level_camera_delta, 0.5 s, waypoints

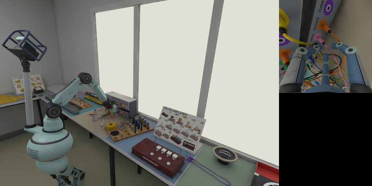R -246 783 1638, 33 72 60, -56 67 -49, 26, tips 0 -17 147, 21 13 147, -18 11 147. Base. Camera 857, 1 31 95, 100 -2 0

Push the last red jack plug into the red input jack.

R436447435502475496498t500498500i496497499m501499500 B500500500
